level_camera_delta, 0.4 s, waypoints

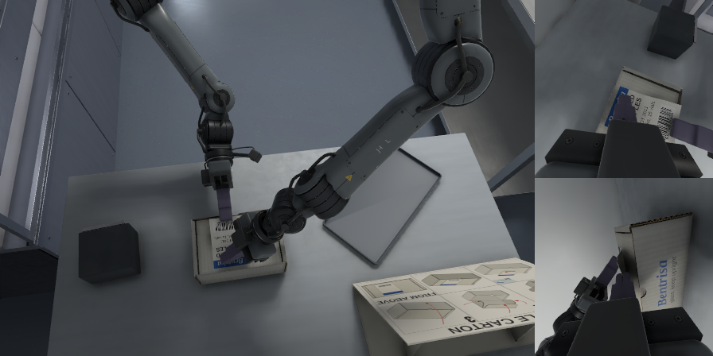R -93 831 321, 13 24 -96, -4 97 24, 0. L -84 833 225, -62 75 -23, -34 0 94, 0. Base. Camera 1792, 0 89 45, 100 0 0

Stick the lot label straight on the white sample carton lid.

R500500500500500500516 L501504501500500499500 B500500500
